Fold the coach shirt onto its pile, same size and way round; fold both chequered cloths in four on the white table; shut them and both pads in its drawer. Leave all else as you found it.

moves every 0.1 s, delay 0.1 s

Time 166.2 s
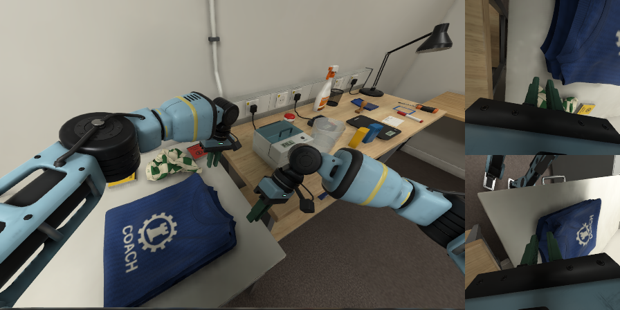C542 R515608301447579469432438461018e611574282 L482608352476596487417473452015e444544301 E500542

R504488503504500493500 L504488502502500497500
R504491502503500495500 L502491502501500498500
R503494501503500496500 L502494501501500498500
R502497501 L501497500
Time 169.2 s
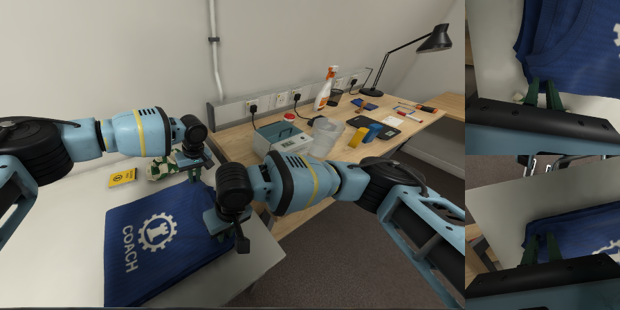C542 R494618292488599493414486450018e578567298 L465617341488599492414485451015e413544298 E500542

hold
R500501500 L500501500
R499502500 L499503500
R499503500 L499503500
R499503500 L499503500
R500503500 L500503500
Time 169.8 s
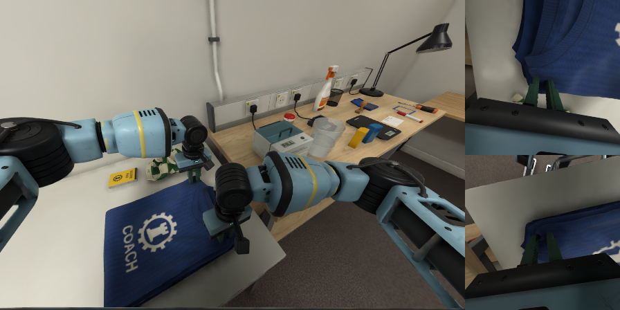C542 R494619292488599493414486450018e578567298 L465618341488599492414485451015e413545298 E500542

L500503499
R500502500 L500503499
R499503500 L499503500
R499503499 L499503500
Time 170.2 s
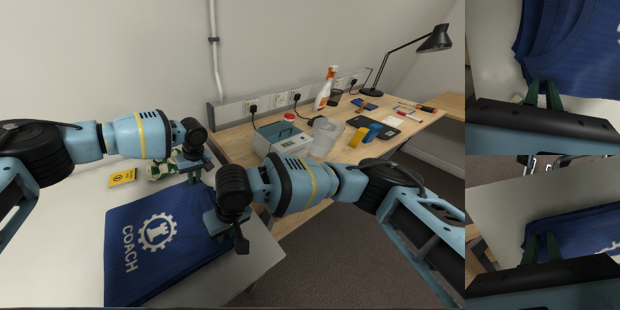C542 R494620292488599493414486450018e578568298 L465620340488599492414485451015e413546298 E500542

R500503499 L500503500
L500503500
R500502500 L500503500
R499503500
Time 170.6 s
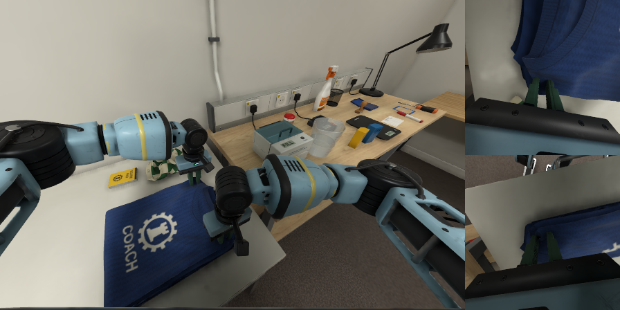C542 R494621292488599493414486450018e577569298 L465621340488599492414486451015e413546298 E500542

L499502500
hold
R500501500
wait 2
R500496500 L501496500
R501491501 L501491501
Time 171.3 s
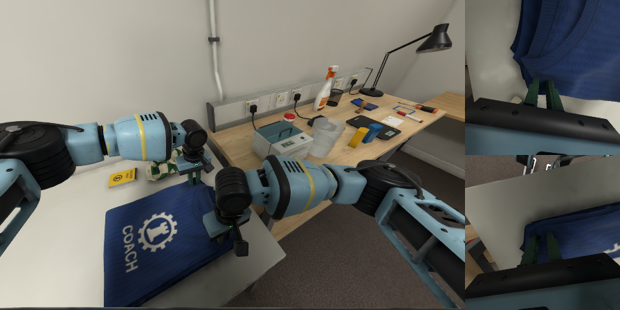C542 R494621292488599493414486450018e577569298 L465621340488599492414485451015e413546298 E500542

R502485502 L502485501501500500500
R503481502 L503481502
R504476502 L504476502
R506474504 L505475503
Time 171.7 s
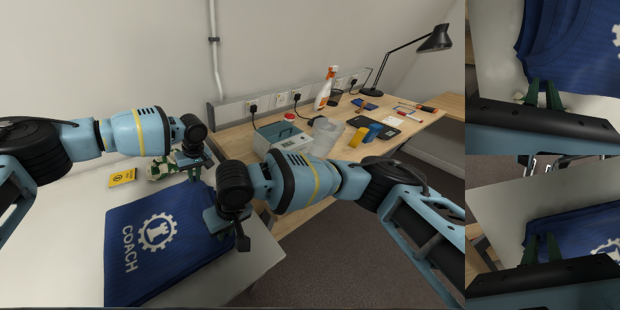C542 R495616293488599493414486450018e578566299 L466615341488599493414486451015e413544298 E500542

R513479508 L509479505
R521485512 L512486507
R525489514 L514489508
R526489515 L515488509
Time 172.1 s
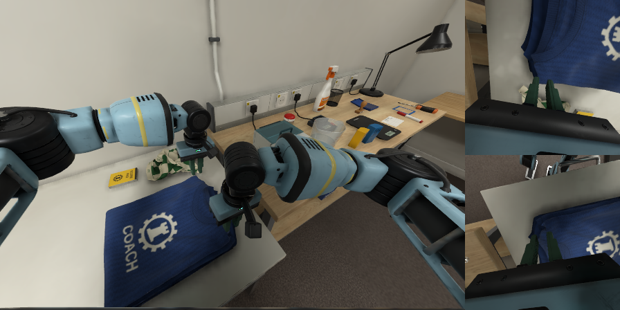C542 R500607296488599493414486451018e583561299 L469607343488599493414486451015e416540299 E500542

R525489514 L514489508
R524489514500500499500 L513489508
R520491513 L512491507
R518492511 L510492506
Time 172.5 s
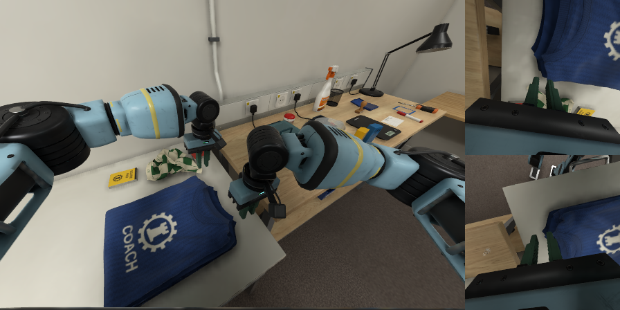C542 R512601303488599493414486450018e594558295 L476601347488599493414486451015e425539300 E500542

R514494508 L507494504e510494501
R510495506 L505495503
L503498502
R501499501
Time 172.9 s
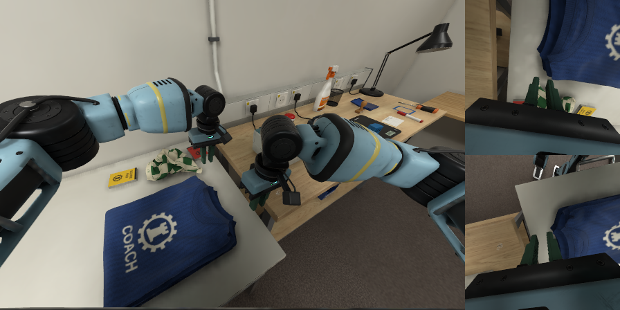C542 R517599306488599493414486450018e598557294 L479599348488599493414486451015e428537300 E500542

hold
hold
L497500502501500499507
L494500505501500498519
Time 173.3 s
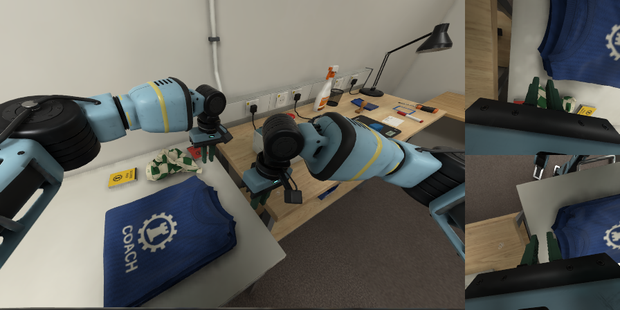C542 R518599306488599493414486450018e598557294 L479599348488599493414486451015e428537300 E500542

L490501509502500497500
L487501512502500497520
L485501514502500496500
L483501516503499495516
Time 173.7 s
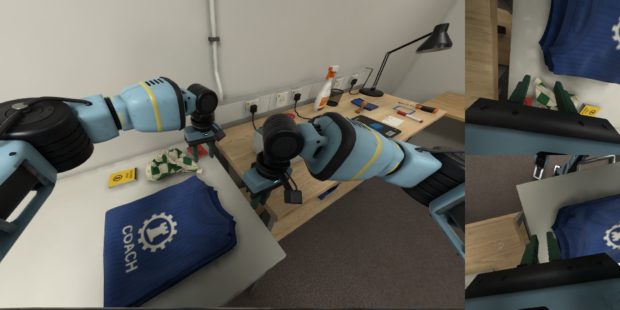C542 R518599306488599493414486451018e598557294 L474599353492600496414491450052e425538300 E500542

L484502515503500495500
L485502513503500496506
L489501509502500497500
L493500506501500498500
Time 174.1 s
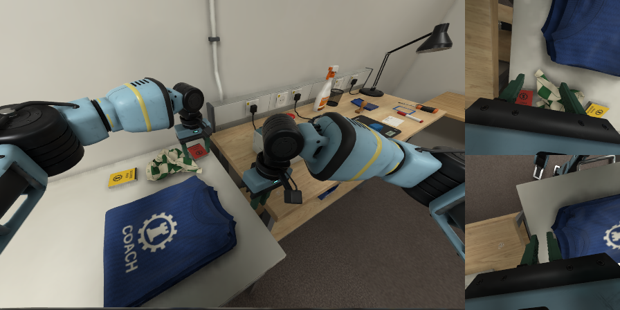C542 R518599306488599493414486450018e598557294 L467600359499600500414499450070e418540299 E500542

L497500503
hold
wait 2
L499504502
L498509504500500500496
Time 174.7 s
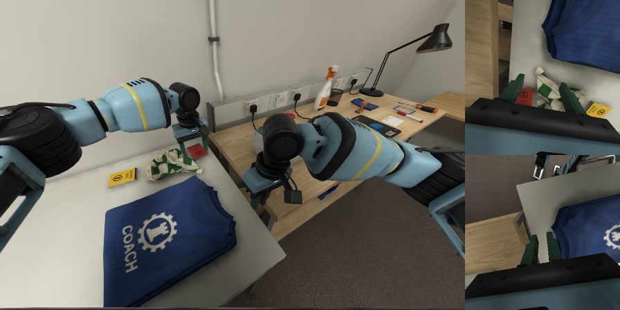C542 R518599306488599493414486451018e598557294 L466600360500600500413500450070e418540299 E500542

L497515506
L496519508500500500494
L494524510
L493527511
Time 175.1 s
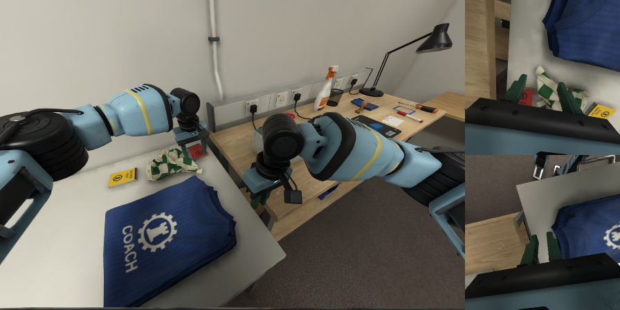C542 R518599306488599493414486451018e598557294 L465607363500600500414500450062e420545300 E500542

L494527509e509512502
L496524507
L498520505
L499519502500500500497
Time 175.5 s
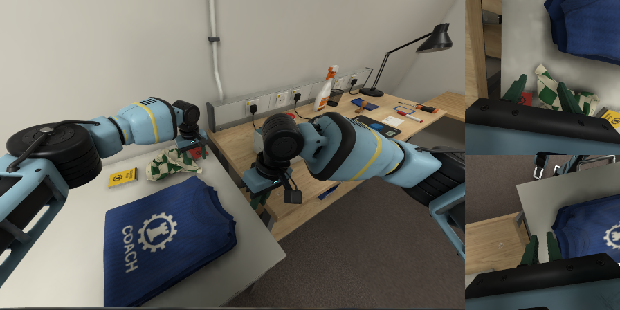C542 R518599306488599493414486450018e598557294 L463618367500600500414500450062e424551300 E500542

L499516501501500500497
L499517500
L499517500
L500516501
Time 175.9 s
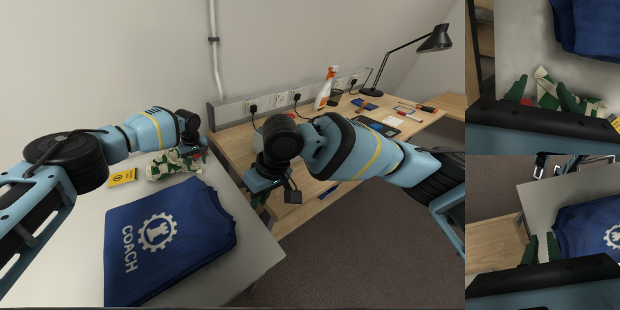C542 R518599306488599493414486450018e598557294 L462624367500600500414500450059e425554300 E500542

L500514501
L500512500
L500510500
L500507500
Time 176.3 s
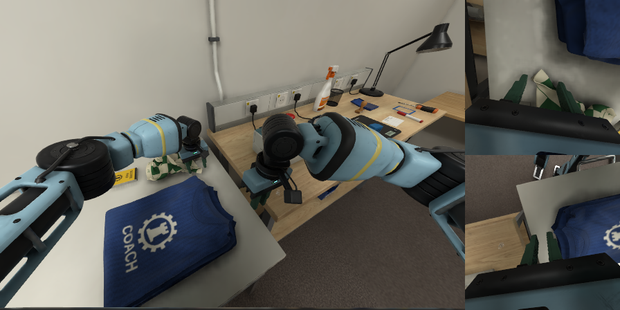C542 R518599306488599493414486450018e598557294 L462631367500600500414500450059e427558300 E500542

hold
L500501500
hold
hold
L500500500500500500474
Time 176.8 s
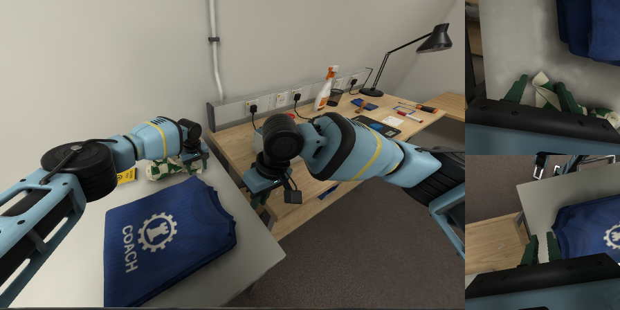C542 R518599306488599493414486450018e598557294 L462632367500600501414501450059e427559300 E500542

hold
hold
hold
hold
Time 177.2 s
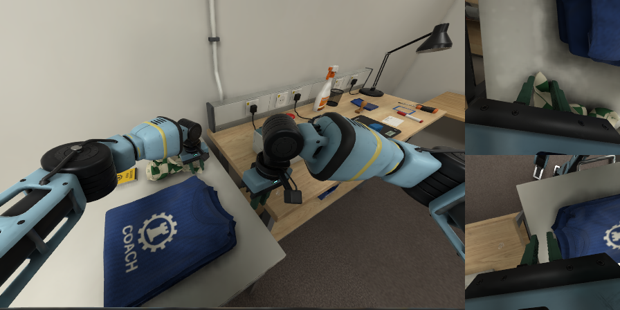C542 R518599306488599493414486451018e598557294 L462632367500600501414501450033e427559300 E500542

hold
L500500500500500500490
L500500500500500500490
L500500500500500500490
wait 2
L500500500500500500490
L500500500500500500490
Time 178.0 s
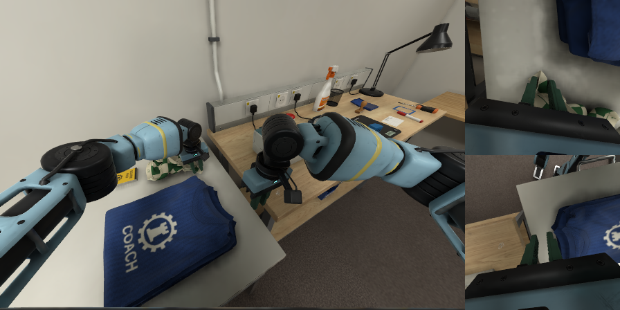C542 R518599306488599493414486451018e598557294 L462632367500600501414501450013e427559300 E500542

L500500500500500500493
L500500500500500500493
hold
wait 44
L499495500500500501500
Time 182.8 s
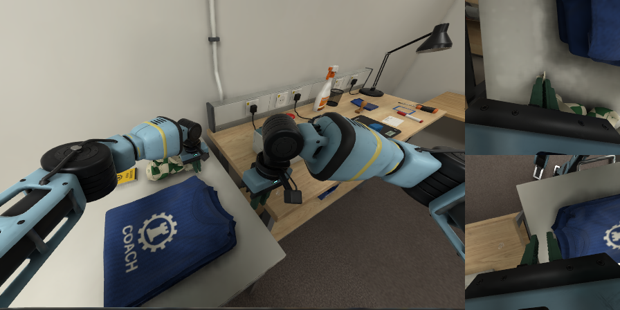C542 R518599306488599493414486451018e598557294 L462632367500600501414501450004e427559300 E500542

L498490500501500502500
L497483501503500502500
L497478501504500502500
L496472501505501503500e486478499
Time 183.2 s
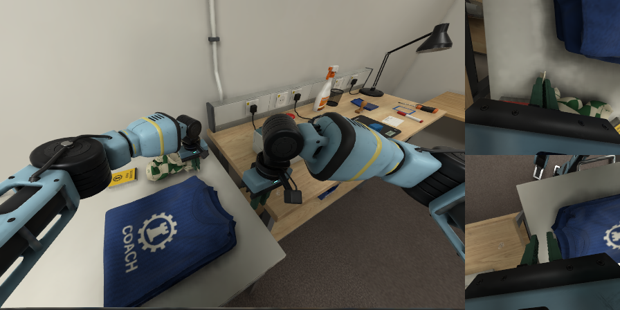C542 R518599306488599493414486450018e598557294 L461627367498600503414500450004e425556300 E500542

L495469501505501504500e487475498
L493467501506500504500
L491468501507500504500
L488467503508500504500
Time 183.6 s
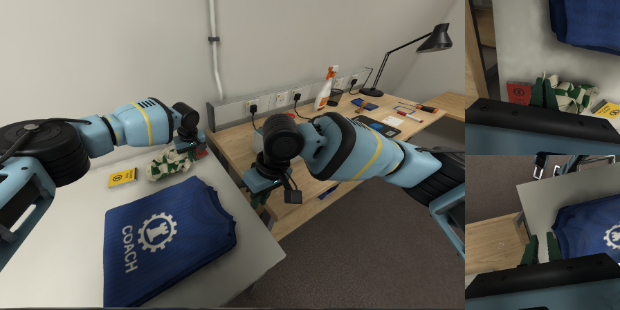C542 R518599306488599493414486451018e598557294 L459614368492599512413499450004e419547299 E500542

L486468503508500504500
L486469503508500505500
L486469503508500505500e489478494
L486469504508500505500
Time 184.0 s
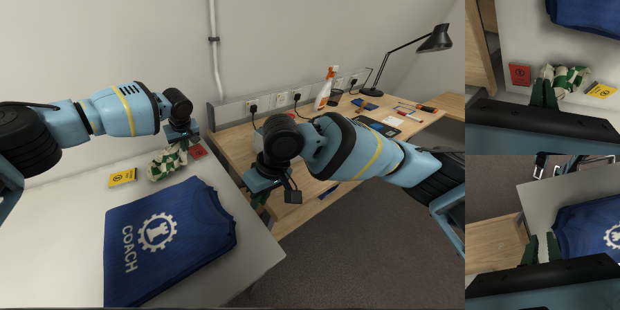C542 R518599306488599493414486451018e598557294 L453600369486596524413499450004e412538297 E500542

L485468504508500505500
L485469503508500505500
L486468503509500505500
L486468503509500505500
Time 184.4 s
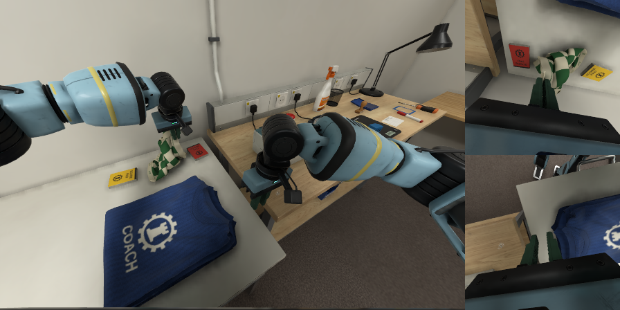C542 R518599306488599493414486451018e598557294 L447586370479591536413499450004e407530294 E500542

L488468503509500505500e493482492
L490466502509500506500e495479491
L493465501509500506500
L494466501509500505500
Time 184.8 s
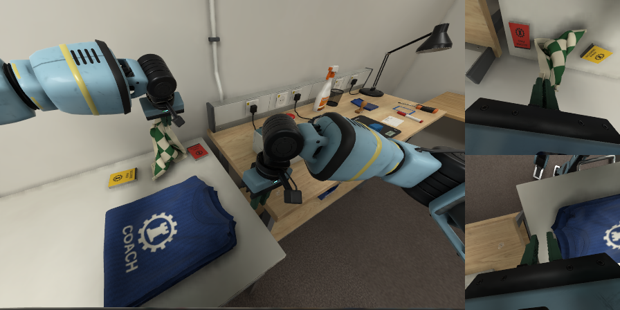C542 R518599306488599493414486451018e598557294 L442572371472583548413499450004e403522290 E500542

L494466501509500505500
L493466501509500506500
L494465501509500506500e498485492
L494469501508500505500e498486492
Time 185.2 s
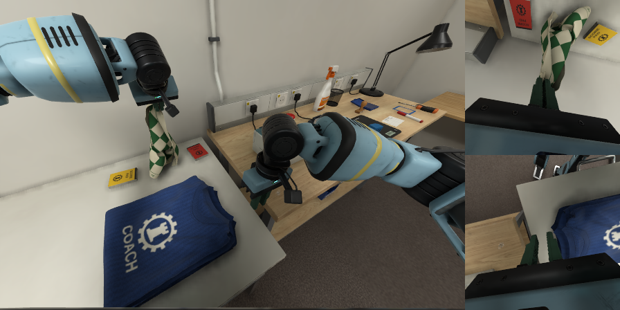C542 R518599306488599493414486451018e598557294 L439557372466573559413499450004e401517287 E500542

Re501497500 L495475501507500504500e498488493
L496482501505500503500
L498484501504500502500
L499493500
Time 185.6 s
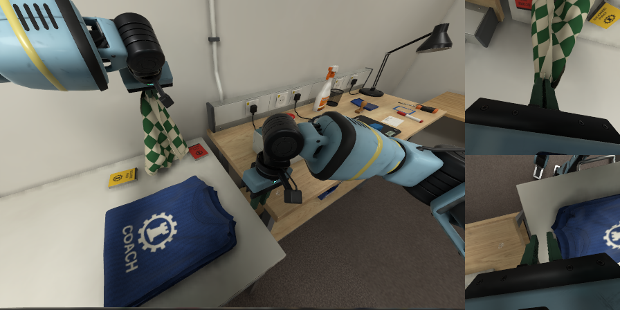C542 R518599306488599493414486450018e598556294 L437547372462565566413499450004e401511284 E500542

hold
hold
hold
hold
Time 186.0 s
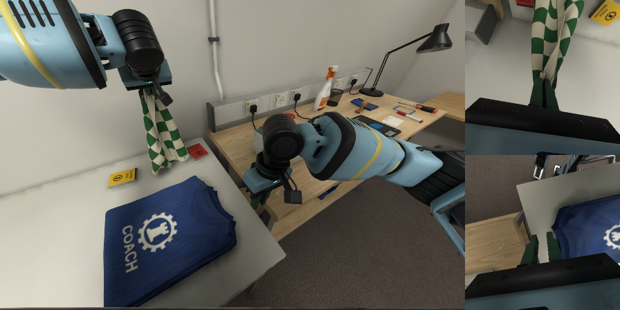C542 R518599306488599493414486450018e598556294 L437546372462565566413499450004e400511283 E500542

hold
hold
hold
hold
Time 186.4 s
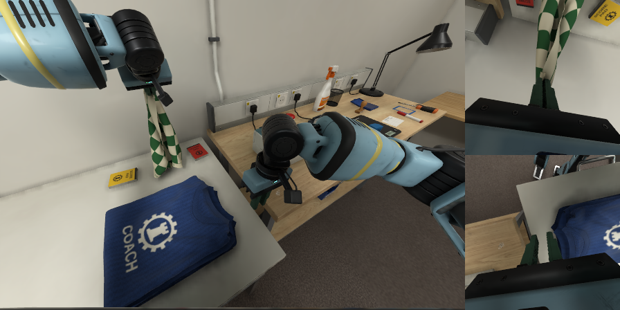C542 R518599306488599493414486450018e598556294 L437546372462565566413499450004e400511283 E500542

hold
hold
hold
hold
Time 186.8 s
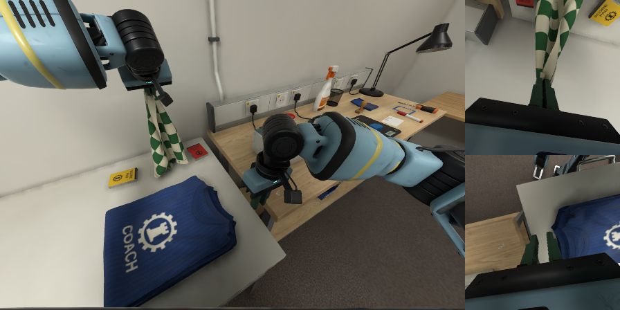C542 R518599306488599493414486450018e598556294 L437546372462565566413499450004e400511283 E500542

hold
hold
hold
hold
